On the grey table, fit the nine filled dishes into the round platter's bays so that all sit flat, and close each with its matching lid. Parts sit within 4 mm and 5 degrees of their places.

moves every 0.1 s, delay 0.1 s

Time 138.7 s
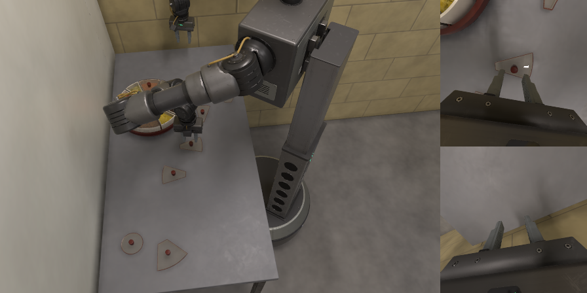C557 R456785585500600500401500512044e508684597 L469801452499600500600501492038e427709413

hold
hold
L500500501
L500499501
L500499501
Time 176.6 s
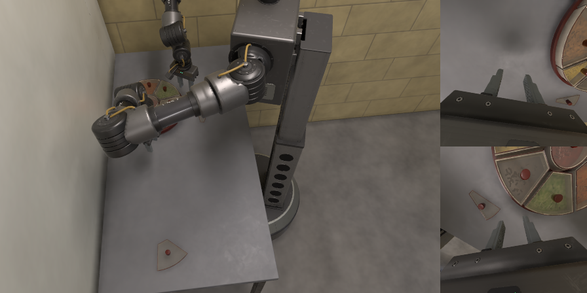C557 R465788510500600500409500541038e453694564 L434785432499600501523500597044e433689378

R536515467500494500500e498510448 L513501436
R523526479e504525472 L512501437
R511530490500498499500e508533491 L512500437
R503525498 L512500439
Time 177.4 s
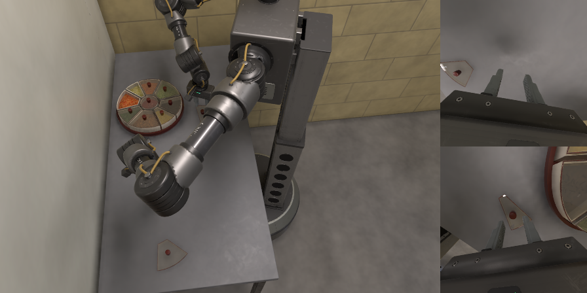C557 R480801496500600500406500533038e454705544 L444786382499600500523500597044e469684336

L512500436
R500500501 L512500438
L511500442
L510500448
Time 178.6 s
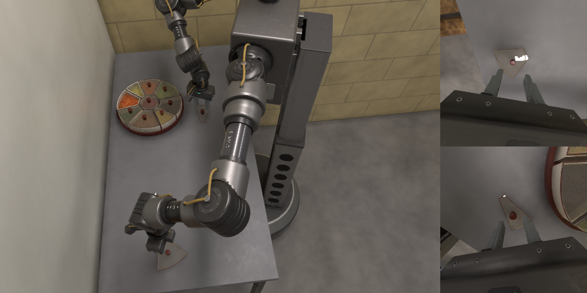C557 R480801496500600500406500533038e454705544 L453786338499600500523500597044e501680324

R500510498
R501518499 L500500500
R501523500
R500521500
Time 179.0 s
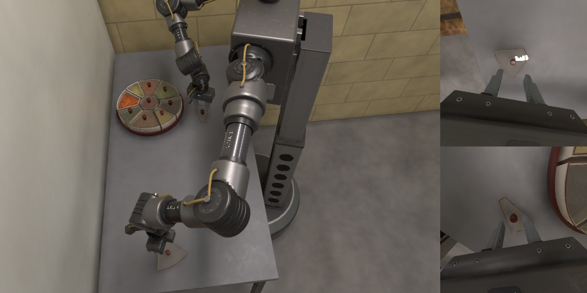C557 R480804495500600500406500533038e455708544 L453786338499600500523500597044e501680324

R500516500
R500508500
hold
hold
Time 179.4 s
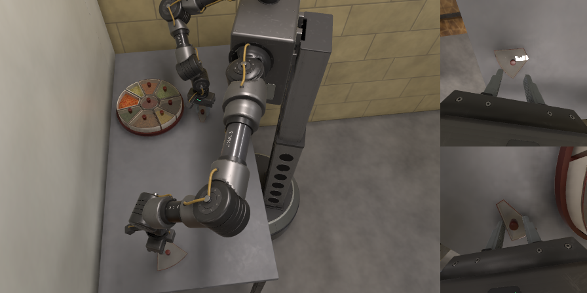C557 R480811495500600501406500533038e457714544 L453786338499600500523500597044e501680324

R500500500500500501462
hold
hold
hold
hold
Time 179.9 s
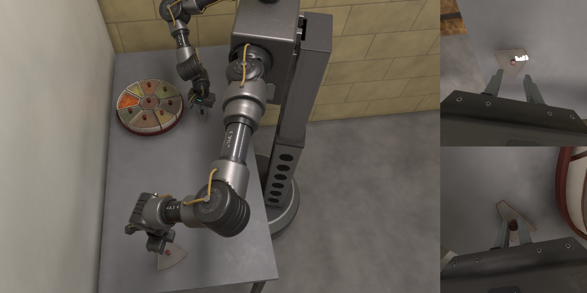C557 R480811495500600501406499533017e457714544 L453786338499600500523500597044e501680324

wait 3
R500494501 L500501500500496500494
R500486501 L500502500500490500500
R500473500 L500506500500481500500
R500463500e489471498 L500512500500474500500
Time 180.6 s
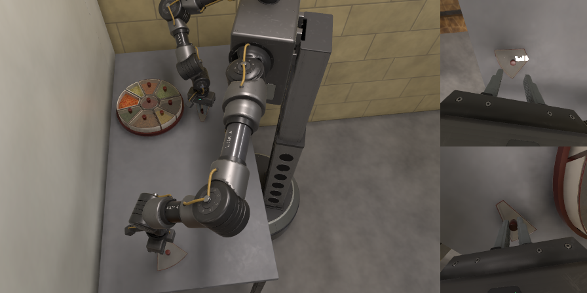C557 R480809495499600500406499533016e456712544 L453786337499600500517500599044e501680324

R496455501500499499500e488463500 L500523500500475500500
R488454504500497499500e489459505 L500532500500480500500
R471465510500492499500e493465517 L500530500500489500500
R455480515500487500500e496472526 L499521500
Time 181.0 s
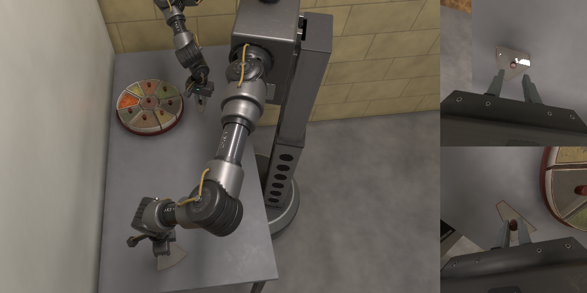C557 R478792496500600500405500531016e452699545 L453795337500600500485500599038e495682325

R444492519500485500500e499480530 L499510501
R441497521500484500500e500483526
R440499521500484500500e501487521
R440500520500483501500e500486513
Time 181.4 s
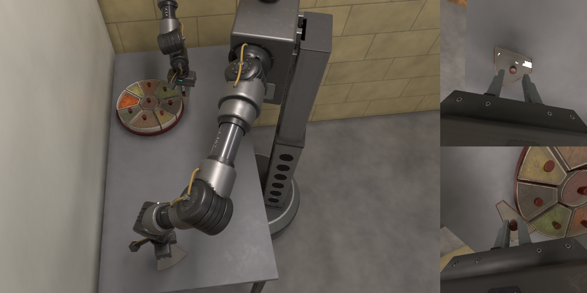C557 R458787502500600500401500513016e451689555 L453800338500600500482500598038e491683326

R440500519499483501500
R439500520499483501500
R440499521500483501500
R440499521500483501500
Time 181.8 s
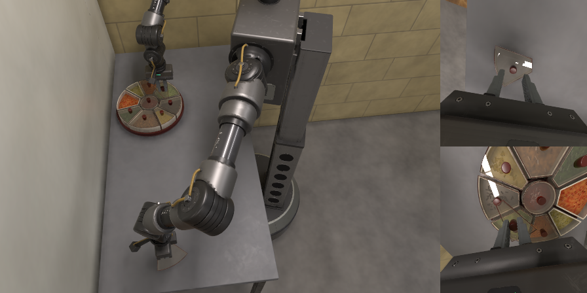C557 R434787510501600500401501490016e451685559 L453800337499600500482500598038e492683326

R441499520500484501500
R446501517500485501500
R460510512500488501500
R477519507501493501500
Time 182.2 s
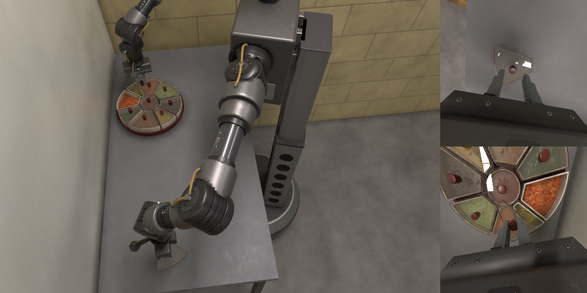C557 R411787518500600500405500469016e450685553 L453800337499600500482500598038e492683326

R492520503
R499515501
R501508500
hold
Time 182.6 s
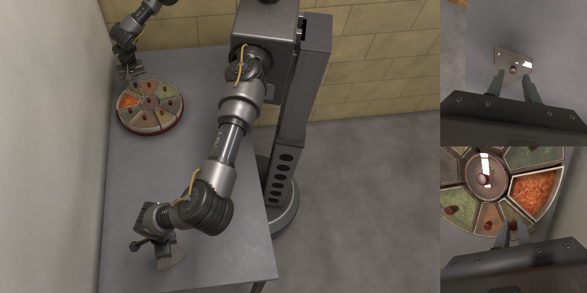C557 R405793520500600500407500463016e450691546 L453800337499600500482500598038e492683326

hold
hold
R500503501 L500505500
R500506502 L501510500
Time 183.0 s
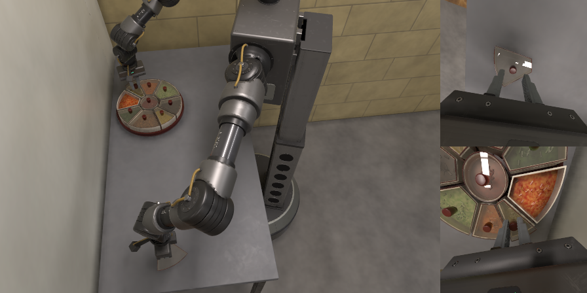C557 R405794519500600501407500463016e450692546 L453801337499600500482500598038e492683326

R500508501 L501518500
R500508500e503512499 L500523499
R500508500 L500522500
R500508500 L500516500
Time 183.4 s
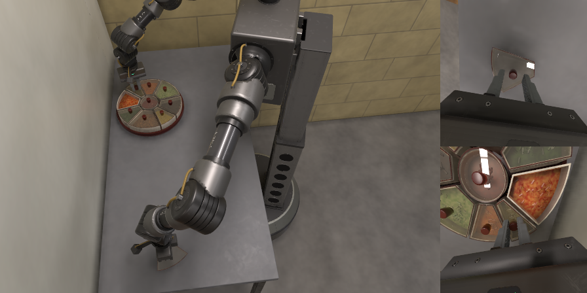C557 R405797520500600500407500463016e451695545 L453808337499600500482500598038e487686328

hold
L500502501
R501503500 L500500500
L500500500500500500462
